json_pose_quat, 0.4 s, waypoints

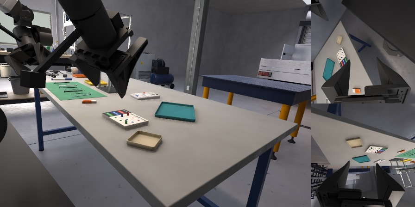R 302 -223 166, 67 24 -71, -19 97 15, 75. L 259 168 165, 2 -70 -71, -72 49 -50, 75. Camera 84 -553 241, 73 64 -26, 68 -73 9
{"right": {"position": [0.302, -0.223, 0.166], "rotation": [0.369, -0.060, 0.921, 0.106], "gripper": 0.075}, "left": {"position": [0.259, 0.168, 0.165], "rotation": [0.137, 0.363, -0.851, 0.354], "gripper": 0.075}}

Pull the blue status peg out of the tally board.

{"right": {"position": [0.303, -0.222, 0.164], "rotation": [0.362, -0.059, 0.924, 0.110], "gripper": 0.071}, "left": {"position": [0.259, 0.166, 0.164], "rotation": [0.138, 0.360, -0.854, 0.348], "gripper": 0.067}}
